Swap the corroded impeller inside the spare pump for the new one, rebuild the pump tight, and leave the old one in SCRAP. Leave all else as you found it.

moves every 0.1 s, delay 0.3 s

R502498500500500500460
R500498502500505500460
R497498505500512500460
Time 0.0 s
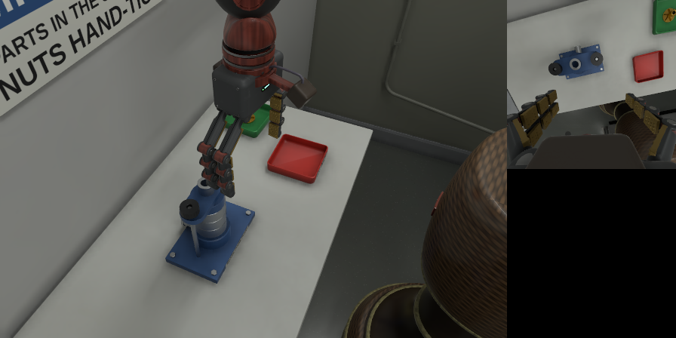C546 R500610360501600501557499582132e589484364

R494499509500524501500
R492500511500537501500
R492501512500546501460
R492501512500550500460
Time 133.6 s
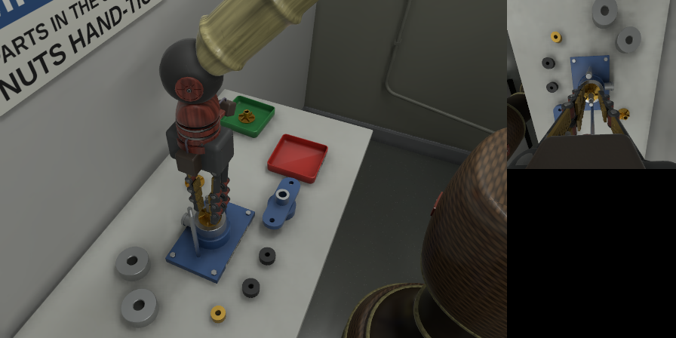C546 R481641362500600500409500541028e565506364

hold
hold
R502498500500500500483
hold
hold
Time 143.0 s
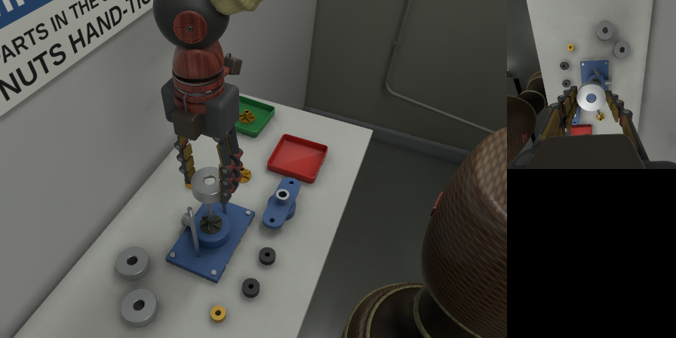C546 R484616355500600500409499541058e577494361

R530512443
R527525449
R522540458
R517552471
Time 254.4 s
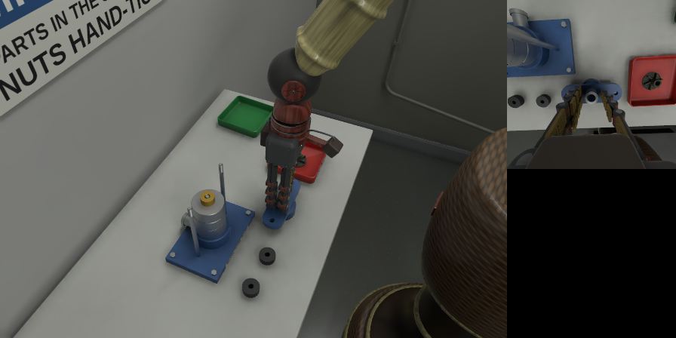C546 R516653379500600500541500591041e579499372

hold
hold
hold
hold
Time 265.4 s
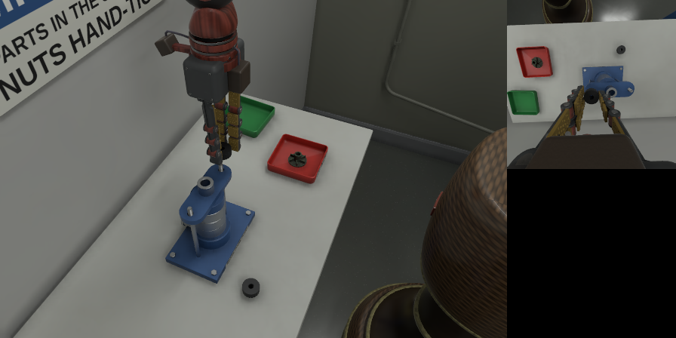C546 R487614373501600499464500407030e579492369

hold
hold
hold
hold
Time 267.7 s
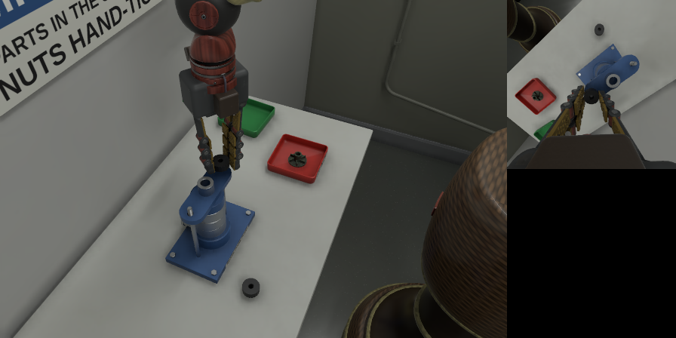C546 R486623374500600500409500459030e575496369

R502499500499565500500
R502499500499565500500
R502499500499565500500
R502499500499564500500
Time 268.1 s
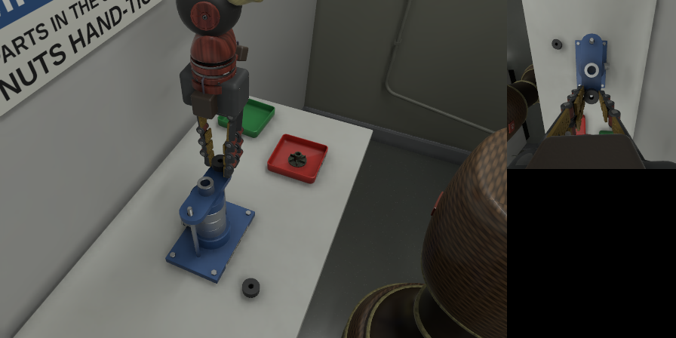C546 R487623374500600500411500547030e576496369

R502499500499564500500
R502499500499564500500
R502499500498564500500
R502499500498564500500
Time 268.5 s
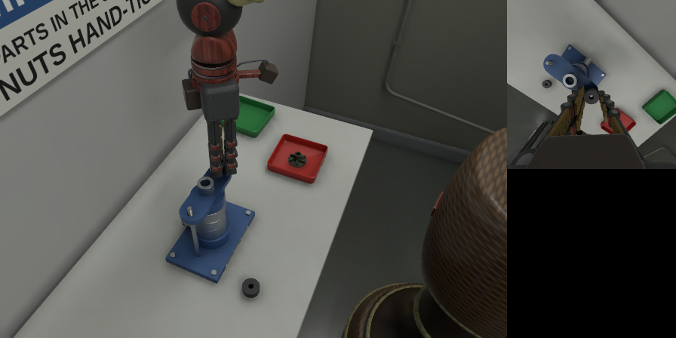C546 R487623374500600501482499598030e576495369

R502499500498564500500
R502499500499564500500
R502499500499564501500
R502499500499565501500
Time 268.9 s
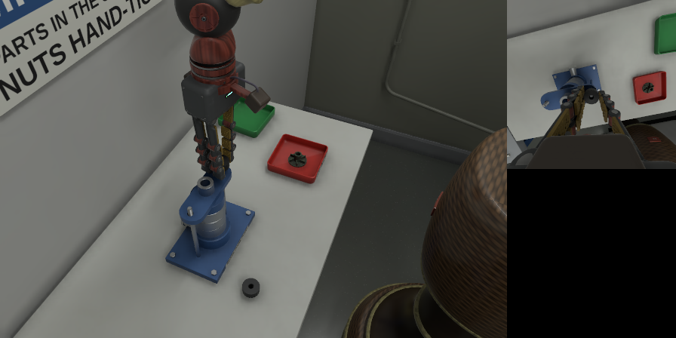C546 R487623374501600501566499576030e576496369

R501499500499565501500
R501499500499564501500
R501499500499564501500
R501499500499564501500
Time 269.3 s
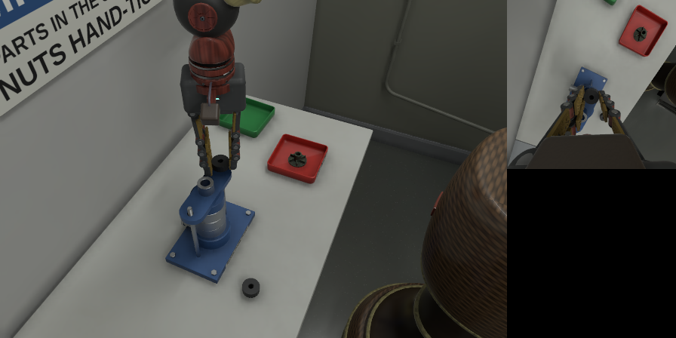C546 R487623374501600501600499495030e575496369

R501499500499564501500
R501499500499560500514
R501499500499539500508
R501499500500516500500
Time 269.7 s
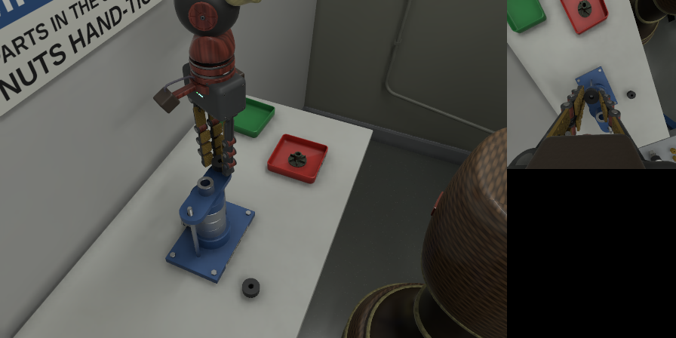C546 R486623374501600500559500419030e575496369

hold
hold
hold
hold
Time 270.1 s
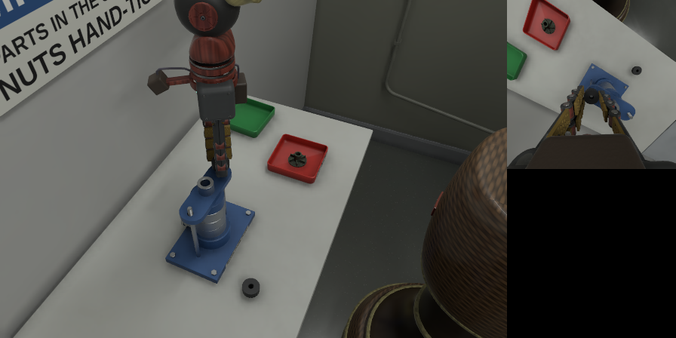C546 R486623374501600500516500401032e575496369

hold
R502497500500475501500
R502498500500450501500
R502498500500437500500
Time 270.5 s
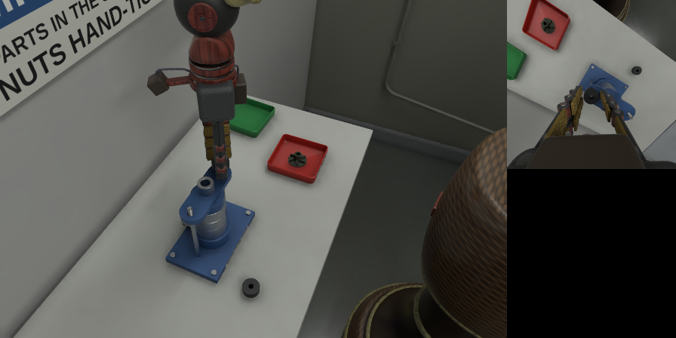C546 R486623374501600500516500401038e575496369

R502498500501436500500
R501498500501436500500
R502498500500436500500
R502498501500436500500
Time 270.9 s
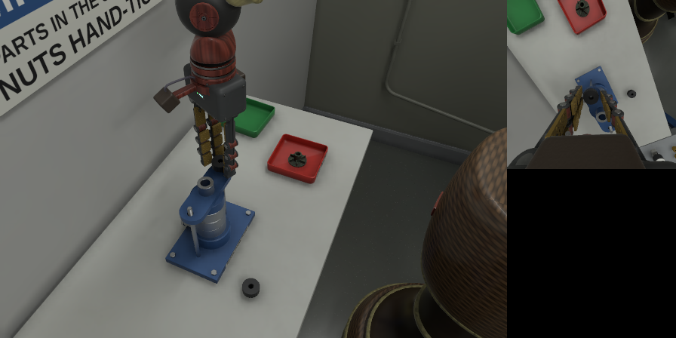C546 R487623374501600500573499432038e575496369

R502498501500436501500
R502498501500436501500
R501498500500436500500
R501498501501436500500
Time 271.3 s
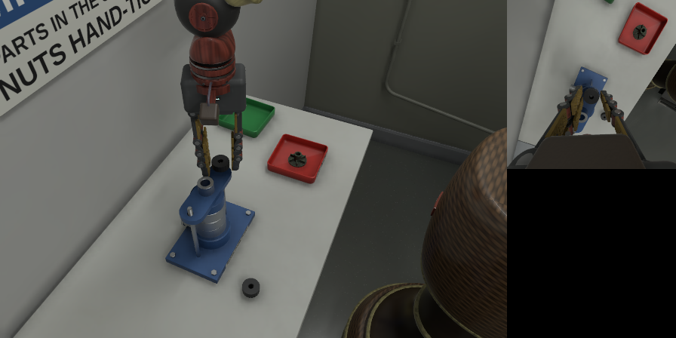C546 R487623374501600500599499516038e575496369

R501498501501436501500
R502498500501436501500
R502498500501436500500
R502498500501436500500
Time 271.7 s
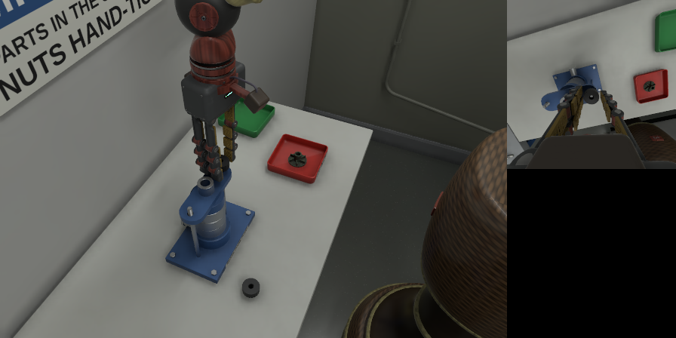C546 R487623374500600500549500587038e575496369

R501498501500436500500
R501498501500436500500
R501498501500436500500
R501498500501436501500
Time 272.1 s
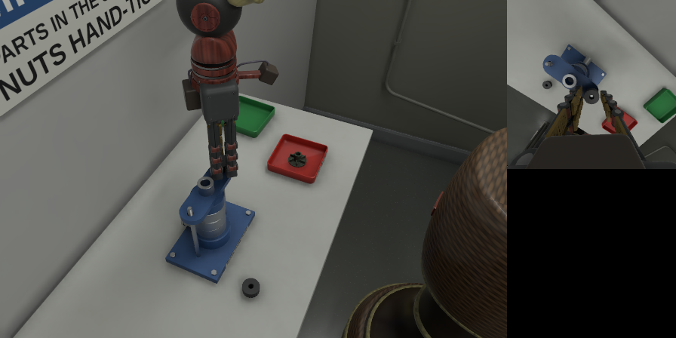C546 R487623374500600501473499596038e576496369

R501498500501436501500
R502498500501436501500
R502498500500436500500
R501499500500436500500
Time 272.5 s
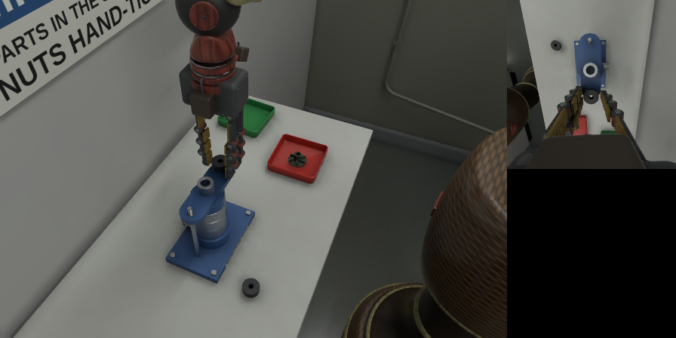C546 R486623374500600500408500539038e576496369

R501499500500436500500
R501498500501436501500
R502497500500440501488
R502498500500461501500
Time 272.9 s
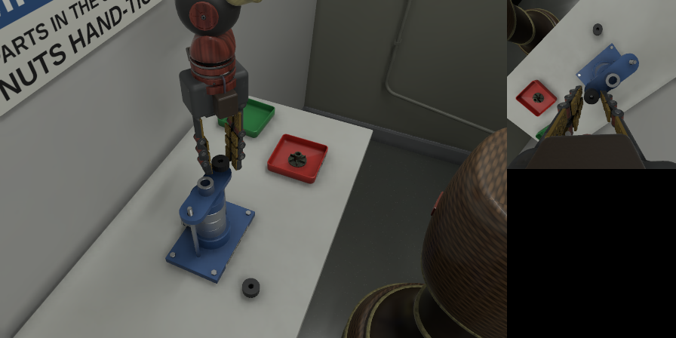C546 R486623374500600500418500443038e575496369

R502498501500484500500
hold
R501498500
hold
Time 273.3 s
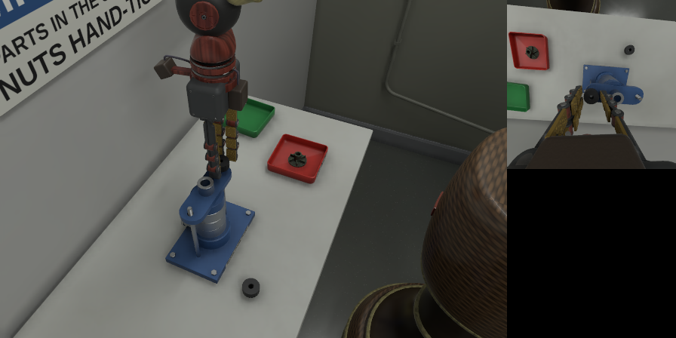C546 R486623374500600500471500404038e576496369

hold
hold
hold
hold
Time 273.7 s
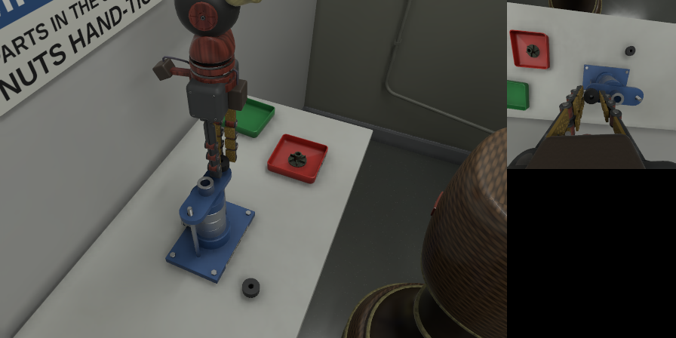C546 R486623374500600500473500404031e575496369

R502498500500504500500
R502498501500525500500
R502498501500548500500
R502498501499561500500
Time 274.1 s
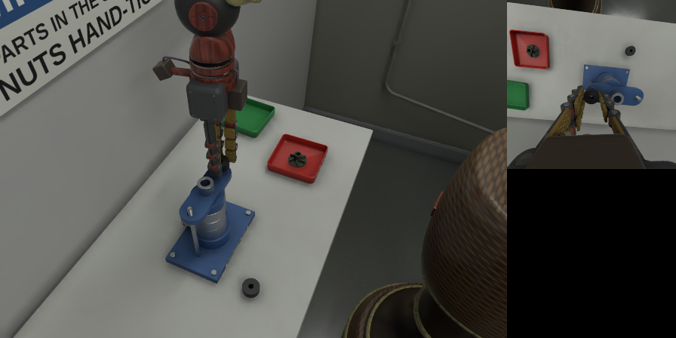C546 R486623374500600500473500404030e575496369

R502498501499564500500
R502498500499564500500
R502498500499564500500
R502498500499564500500
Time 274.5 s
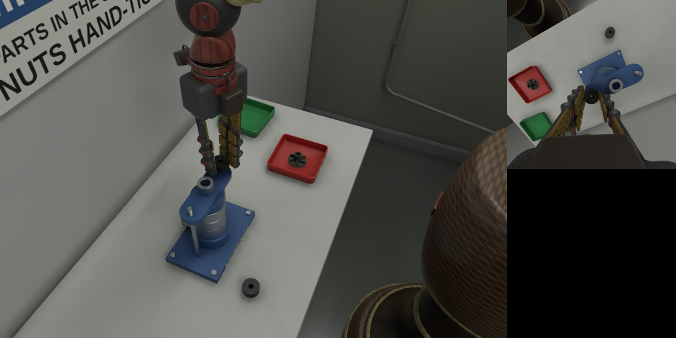C546 R486623374500600500420500441030e576496369

R502498500499564500500
R502498500499564500500
R502498500499564500500
R502498500499564500500
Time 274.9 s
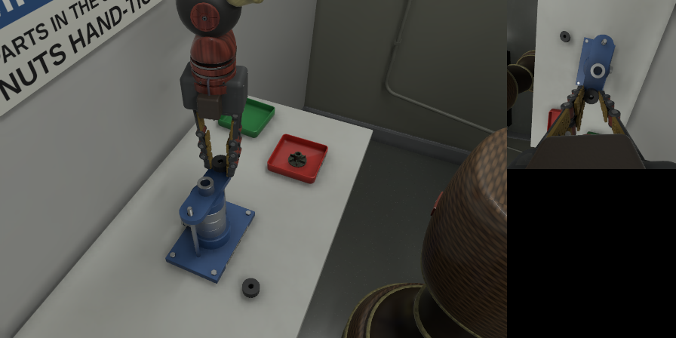C546 R486623374500600500403500526030e576496369

R502498500499564500500
R502498500499565500500
R501498500499565500500
R501498500499564500500
